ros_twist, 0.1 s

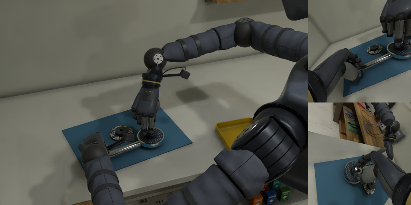R 508 18 60, 0 -1 -100, -34 94 -1, 22, tips 15 28 124, 24 65 125, 6 66 125, -10 40 60, -21 39 54. L 568 169 26, 8 -42 -91, -87 41 -26, 12, tips 15 -32 124, 21 -58 125, 4 -60 124, -12 -61 121, -28 -56 109. Base. Camera -128 863 926, 48 -65 -58, -80 -60 0

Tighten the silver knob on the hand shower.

right_twist: {linear: {x: -0.010, y: 0.001, z: -0.003}, angular: {x: 0.04, y: 0.01, z: -1.36}}
right_gripper: {position: 0.007}
right_thumb: {thumb_x: 0.000, thumb_y: 0.000, thumb_z: 0.000}
right_index: {index_x: 0.000, index_y: 0.000, index_z: 0.000}
right_middle: {middle_x: 0.000, middle_y: 0.000, middle_z: 0.000}
right_ring: {ring_x: 0.001, ring_y: 0.009, ring_z: -0.017}
right_little: {little_x: 0.000, little_y: 0.000, little_z: 0.000}
left_twist: {linear: {x: 0.000, y: 0.000, z: 0.000}, angular: {x: 0.00, y: 0.00, z: 0.00}}
left_gripper: {position: 0.000}
left_thumb: {thumb_x: 0.000, thumb_y: 0.000, thumb_z: 0.000}
left_index: {index_x: 0.000, index_y: 0.000, index_z: 0.000}
left_middle: {middle_x: 0.000, middle_y: 0.000, middle_z: 0.000}
left_ring: {ring_x: 0.000, ring_y: 0.000, ring_z: 0.000}
left_little: {little_x: 0.000, little_y: 0.000, little_z: 0.000}
cmd_vel: {linear: {x: 0.000, y: 0.000}, angular: {z: 0.00}}
